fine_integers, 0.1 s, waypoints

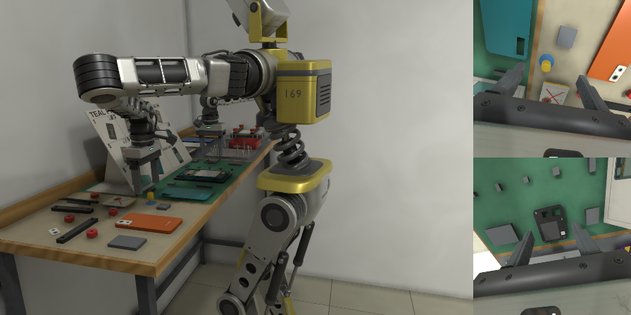R 383 -191 44, 0 1 -100, 98 21 0, 64. L 313 256 64, -1 0 -100, -22 98 1, 87. Base. Camera -411 991 410, 48 -84 -27, -87 -49 -3
38270,-19057,4409,-19761,-24406,-92,6378,31253,25613,6351,3480,-31174,-73,8722,0,0,0

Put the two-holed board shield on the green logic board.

38222,-19164,2670,-19747,-24399,-141,6378,31232,25628,6406,3338,-31209,-75,8722,-17,11,0
